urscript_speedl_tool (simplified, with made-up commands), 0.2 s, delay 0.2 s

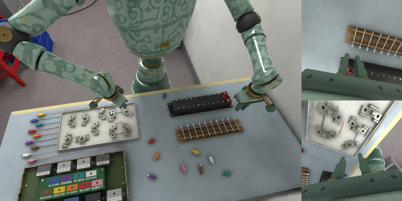R -141 665 405, 16 97 20, -76 -1 65, 34. L 411 667 381, 0 100 0, -98 0 -18, 17. Base. Camera 769, 0 84 54, 100 0 0

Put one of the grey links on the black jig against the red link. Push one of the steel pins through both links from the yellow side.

right: speedl(in_tool([0.020, -0.003, 0.067, 0.00, 0.00, 0.00]), a=5)
right: rq_move(176)
left: speedl(in_tool([0.002, 0.000, 0.068, 0.00, 0.00, 0.00]), a=5)
left: rq_move(216)
set_base([0.000, 0.000, 0.00])
